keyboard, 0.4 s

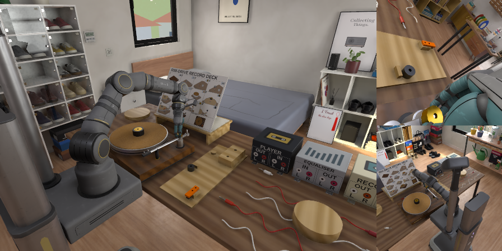R -51 514 949, 1 100 0, -18 0 -98, 19, tips 13 23 104, 18 55 106, 3 53 105. Base. Camera 1417, -1 44 90, 100 2 0

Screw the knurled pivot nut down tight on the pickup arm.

> r1 w1 q45 z10 thumb 0 -6 0 index 0 7 -1 middle 0 7 0
